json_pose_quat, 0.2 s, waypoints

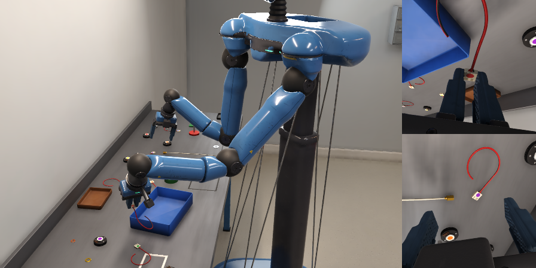R 330 -477 112, 17 -25 -95, 95 -21 22, 88. L 657 94 136, 0 -50 -87, 100 -1 0, 15. Base. Camera 999 1332 907, -41 -83 -38, -90 44 0
{"right": {"position": [0.330, -0.477, 0.112], "rotation": [0.151, 0.776, 0.612, -0.009], "gripper": 0.088}, "left": {"position": [0.657, 0.094, 0.136], "rotation": [0.183, 0.686, 0.680, -0.184], "gripper": 0.015}, "base": [0.000, 0.000, 0.000]}

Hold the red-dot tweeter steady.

{"right": {"position": [0.329, -0.499, 0.109], "rotation": [0.152, 0.865, 0.479, -0.003], "gripper": 0.084}, "left": {"gripper": 0.000}, "base": [0.000, 0.000, 0.001]}
